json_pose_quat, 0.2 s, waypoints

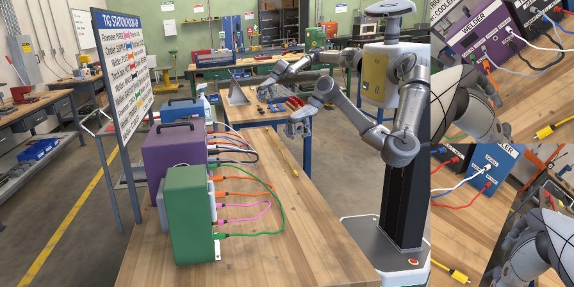R 569 -408 185, 0 0 -100, 100 -1 0, 17, tips 16 27 122, 18 74 124, 7 47 80, -11 43 71. L 569 262 185, 0 0 -100, -100 -1 0, 16, tips 16 -28 122, 17 -73 123, 7 -47 80, -11 -44 71. Base. Camera 928 1440 650, -1 -93 -36, -99 5 -9
{"right": {"position": [0.569, -0.408, 0.185], "rotation": [0.000, -0.711, -0.703, -0.001], "gripper": 0.017, "thumb": [0.016, 0.027, 0.122], "index": [0.018, 0.074, 0.124], "middle": [0.007, 0.047, 0.080], "ring": [-0.011, 0.043, 0.071]}, "left": {"position": [0.569, 0.262, 0.185], "rotation": [0.000, 0.711, -0.703, 0.000], "gripper": 0.016, "thumb": [0.016, -0.028, 0.122], "index": [0.017, -0.073, 0.123], "middle": [0.007, -0.047, 0.080], "ring": [-0.011, -0.044, 0.071]}, "base": [0.000, 0.000, 0.000]}

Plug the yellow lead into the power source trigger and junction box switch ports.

{"right": {"position": [0.569, -0.408, 0.165], "rotation": [0.000, -0.708, -0.706, 0.000], "gripper": 0.016, "index": [0.017, 0.074, 0.124], "middle": [0.007, 0.047, 0.079]}, "left": {"position": [0.569, 0.262, 0.165], "rotation": [0.000, 0.710, -0.704, 0.000], "middle": [0.007, -0.047, 0.079]}, "base": [-0.001, 0.000, 0.000]}
